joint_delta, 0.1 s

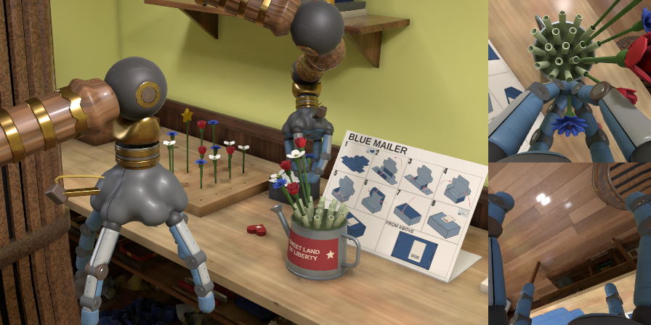R joints 66 61 -98 130 62 -103 -27, 497 -233 327, 0 0 -100, 0 100 0, 195, tips 0 -110 179, 109 0 179, 0 109 179, -109 0 179. L joints 11 74 118 103 -67 -100 -35, 406 570 207, 28 -44 -85, -10 -90 43, 0, tips 0 9 179, 9 0 180, 0 -10 179, -10 0 179. Torso joints 582. Camera 1037 -911 816, -46 82 -34, 87 49 2

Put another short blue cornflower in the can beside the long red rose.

L494497506503506504500500t500491495i486500492m500513492r513500492
